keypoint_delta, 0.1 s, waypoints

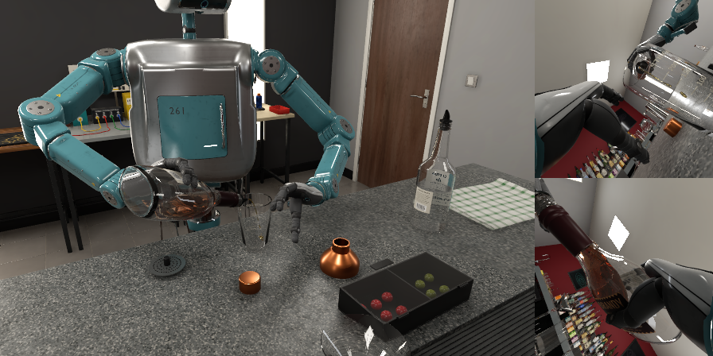R -158 290 619, 53 23 -81, 48 -87 7, 61, tips 15 10 124, 21 85 126, 4 87 125. L 42 400 733, -28 45 -85, 39 86 33, 96, tips 15 12 123, 21 -106 124, 4 -106 125. Base. Camera 496, 0 37 93, 100 0 0

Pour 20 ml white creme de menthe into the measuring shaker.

R501497501506485501492511500t502544488i499471495m500482497 L498499500502501503503502500t500500500i500500500m500500500 B500501500
